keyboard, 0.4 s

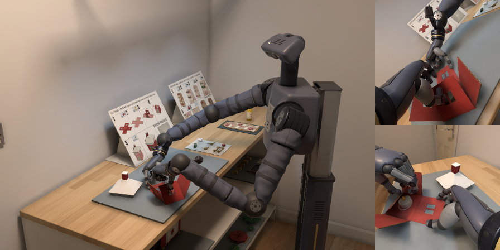R -137 881 1618, 30 76 -57, -88 -1 -48, 44, tips 20 6 125, 18 85 126, 6 44 63, -10 42 56, -22 41 51. L -97 839 1545, -14 97 22, 52 25 -81, 18, tips 17 -23 106, 17 -70 108, 6 -43 74, -10 -40 66, -21 -39 60. Camera 903, 0 35 94, 100 0 0

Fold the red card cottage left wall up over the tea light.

R> a4 r10 k1 j1 x15 L> x1 thumb 0 -1 0
